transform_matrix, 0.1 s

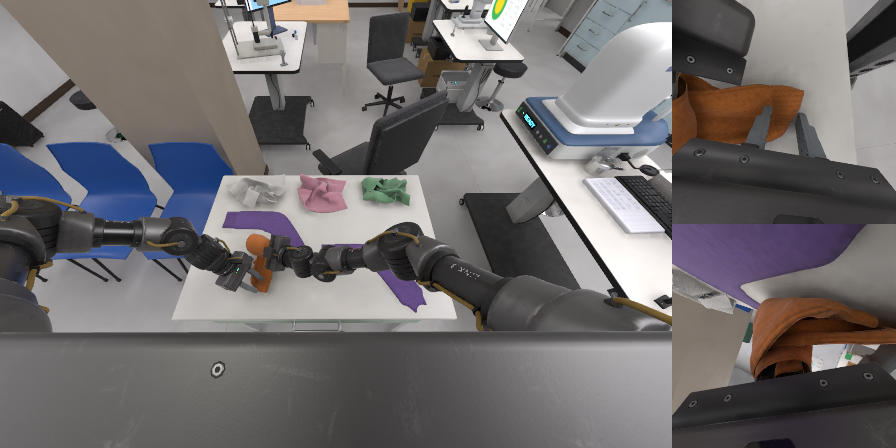R 470 265 852, 43 82 -38, -83 19 -53, 4. L 349 264 818, -14 -43 -89, -95 31 0, 33. Base. Camera 119 0 1554, 53 0 -85, 0 -100 0
right matrix: 0.357 -0.828 0.433 0.470 -0.547 0.190 0.815 0.265 -0.757 -0.527 -0.385 0.852; gripper: 0.004
left matrix: -0.273 -0.952 -0.140 0.349 -0.851 0.307 -0.427 0.264 0.449 0.003 -0.894 0.818; gripper: 0.033
base: 0.000 0.000 0.000

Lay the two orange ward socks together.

right matrix: 0.357 -0.828 0.432 0.470 -0.546 0.190 0.816 0.265 -0.758 -0.527 -0.384 0.852; gripper: 0.006
left matrix: -0.272 -0.952 -0.142 0.348 -0.851 0.307 -0.425 0.263 0.449 0.006 -0.894 0.816
